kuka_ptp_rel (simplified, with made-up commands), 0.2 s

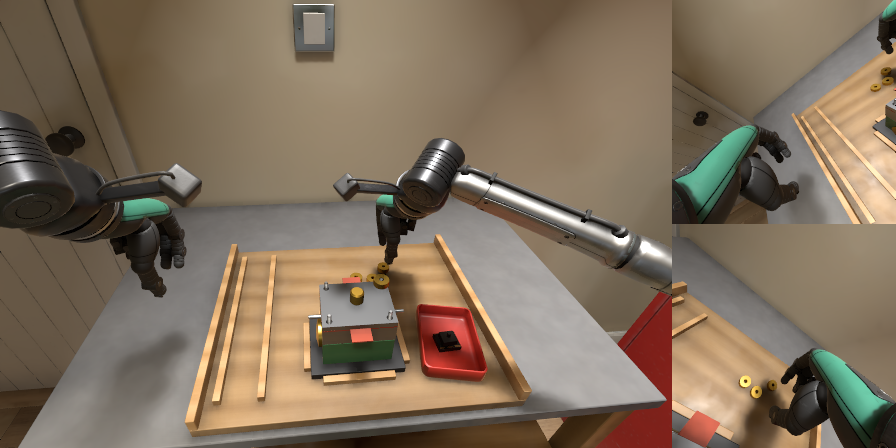R joints 79 42 -70 98 48 -77 54, 599 -139 116, -1 0 -100, 100 0 -1, 21, tips 15 22 124, 15 72 125, 6 44 74, -9 40 66, -21 39 59. L joints 72 58 -53 126 55 -91 58, 483 181 185, 0 0 -100, -100 -1 0, 35, tips 15 -22 125, 24 -72 126, 7 -72 126, -10 -41 66, -21 -39 59. Torso joints 234. Base. Camera 152 -8 483, 82 -8 -57, -9 -100 1

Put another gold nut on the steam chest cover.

R: PTP_REL {A1 -1.56, A2 -2.62, A3 -0.65, A4 -7.49, A5 -1.17, A6 4.83, A7 -3.04}
R: GRIP(20.8)
L: GRIP(35.1)
